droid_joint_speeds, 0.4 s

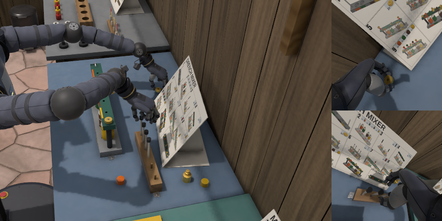R joints 120 34 -125 103 -109 66 -87, 598 -182 178, 0 0 -100, 94 -34 0, 41, tips 15 19 124, 24 75 125, 6 75 125, -10 40 66, -21 39 60. L joints 86 17 -116 34 126 -37 -24, 766 181 31, 0 0 -100, -87 50 0, 21, tips 15 -28 124, 24 -64 125, 6 -65 125, -10 -40 64, -21 -39 57. Torso joints 667. Base. Camera 315 -1221 1129, 26 72 -64, 96 -29 5

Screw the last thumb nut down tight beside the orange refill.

[0.00, 0.00, 0.00, -0.01, 0.00, 0.00, 0.00, 0.58, 0.000, 0.000, 0.000, 0.000, 0.000, 0.000, 0.000, 0.000, 0.000, 0.000, 0.000, 0.000, 0.000, 0.000, 0.000, 0.67, 0.48, -0.32, 1.08, -0.15, 0.04, 0.44, 0.93, 0.000, 0.000, 0.000, 0.000, 0.000, 0.000, 0.000, 0.003, -0.002, 0.000, 0.000, -0.007, -0.001, -0.001, -0.006, 0.000, 0.000, 0.000, 0.000]
